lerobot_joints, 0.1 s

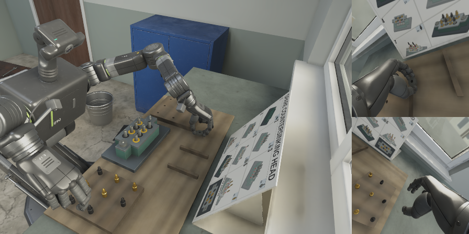R joints 141 63 -87 94 -91 91 -148, 552 -353 165, 0 0 -100, 100 -1 0, 47, tips 15 16 124, 24 78 126, 7 77 126, -10 40 66, -21 39 60. L joints 129 26 -102 79 74 -81 76, 688 155 27, 0 0 -100, -92 -39 0, 22, tips 15 -26 125, 24 -64 125, 7 -62 126, -10 -40 66, -21 -39 60. Torso joints 106. Base. Camera 875 -550 633, -31 74 -60, 91 42 5
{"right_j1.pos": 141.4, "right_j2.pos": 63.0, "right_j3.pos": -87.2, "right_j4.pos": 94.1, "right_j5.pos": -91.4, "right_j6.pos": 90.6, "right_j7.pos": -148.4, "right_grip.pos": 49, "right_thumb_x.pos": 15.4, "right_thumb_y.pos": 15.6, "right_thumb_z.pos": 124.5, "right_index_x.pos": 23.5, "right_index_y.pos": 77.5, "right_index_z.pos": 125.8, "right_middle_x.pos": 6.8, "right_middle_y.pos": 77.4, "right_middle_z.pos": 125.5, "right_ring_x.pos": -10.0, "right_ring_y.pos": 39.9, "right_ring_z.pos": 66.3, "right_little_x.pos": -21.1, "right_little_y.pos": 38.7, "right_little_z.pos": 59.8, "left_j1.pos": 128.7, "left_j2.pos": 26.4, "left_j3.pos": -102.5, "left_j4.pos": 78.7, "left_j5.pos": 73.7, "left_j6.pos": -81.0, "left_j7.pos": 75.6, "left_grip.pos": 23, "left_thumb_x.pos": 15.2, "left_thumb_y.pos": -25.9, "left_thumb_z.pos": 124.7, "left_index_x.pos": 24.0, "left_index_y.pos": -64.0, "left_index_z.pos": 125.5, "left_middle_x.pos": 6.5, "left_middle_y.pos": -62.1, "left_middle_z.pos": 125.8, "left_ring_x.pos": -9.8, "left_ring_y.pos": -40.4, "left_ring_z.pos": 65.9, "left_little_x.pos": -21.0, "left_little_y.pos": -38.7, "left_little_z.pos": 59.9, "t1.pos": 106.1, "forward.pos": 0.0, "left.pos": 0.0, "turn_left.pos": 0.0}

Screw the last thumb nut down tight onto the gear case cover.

{"right_j1.pos": 141.4, "right_j2.pos": 62.9, "right_j3.pos": -87.2, "right_j4.pos": 94.1, "right_j5.pos": -91.4, "right_j6.pos": 90.6, "right_j7.pos": -148.4, "right_grip.pos": 49, "right_thumb_x.pos": 15.5, "right_thumb_y.pos": 15.7, "right_thumb_z.pos": 124.5, "right_index_x.pos": 23.5, "right_index_y.pos": 77.7, "right_index_z.pos": 125.9, "right_middle_x.pos": 6.8, "right_middle_y.pos": 77.5, "right_middle_z.pos": 125.5, "right_ring_x.pos": -10.0, "right_ring_y.pos": 39.7, "right_ring_z.pos": 65.6, "right_little_x.pos": -20.8, "right_little_y.pos": 38.7, "right_little_z.pos": 59.8, "left_j1.pos": 128.7, "left_j2.pos": 26.3, "left_j3.pos": -102.5, "left_j4.pos": 78.7, "left_j5.pos": 73.7, "left_j6.pos": -81.0, "left_j7.pos": 75.6, "left_grip.pos": 6, "left_thumb_x.pos": 15.2, "left_thumb_y.pos": -37.9, "left_thumb_z.pos": 122.7, "left_index_x.pos": 23.0, "left_index_y.pos": -57.0, "left_index_z.pos": 124.5, "left_middle_x.pos": 6.5, "left_middle_y.pos": -61.1, "left_middle_z.pos": 124.8, "left_ring_x.pos": -9.8, "left_ring_y.pos": -40.4, "left_ring_z.pos": 63.9, "left_little_x.pos": -21.0, "left_little_y.pos": -38.7, "left_little_z.pos": 57.9, "t1.pos": 106.1, "forward.pos": 0.0, "left.pos": 0.0, "turn_left.pos": 0.0}
